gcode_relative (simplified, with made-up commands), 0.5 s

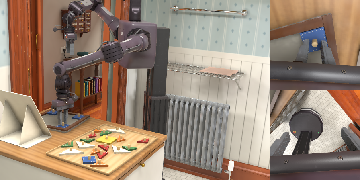R 423 -161 338, -4 3 -100, 10 -99 -4, 110. L 501 290 44, 1 0 -100, 83 56 0, 24. Base. Camera 631 2052 682, -27 -93 -25, -96 27 5

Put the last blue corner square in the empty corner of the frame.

T2 G91 G1 X-7.1 Y38.5 Z22.7 A0.5 B0.4 C-1.7 S24.2
